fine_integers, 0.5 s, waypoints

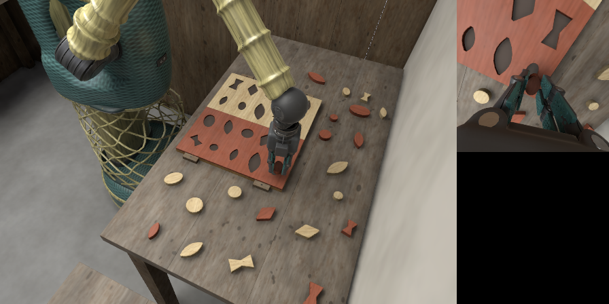R 764 -229 68, 1 0 -100, 97 25 1, 25. Base. Camera 906 -813 852, -29 55 -78, 88 47 0
76373,-22857,6767,19158,24841,122,2458,0,0,0

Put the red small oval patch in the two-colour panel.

75469,-22775,5926,20780,23537,58,136,14,0,1
